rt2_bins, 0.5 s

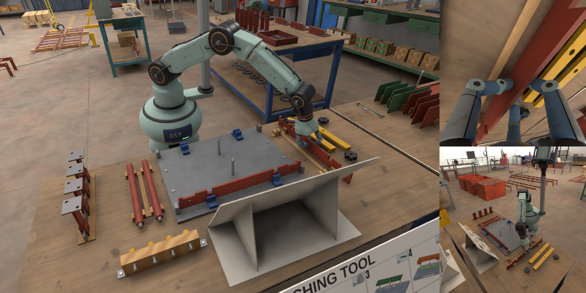R 472 470 32, -1 31 -95, -1 95 31, 8, tips 0 -7 139, 10 11 142, -10 11 142. Base. Camera 1174 -179 676, -77 27 -58, 36 93 -4

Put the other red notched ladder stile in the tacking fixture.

0 128 128 135 128 128 128 255 128 128 128 130 127 129 125 128 129 128 128 128
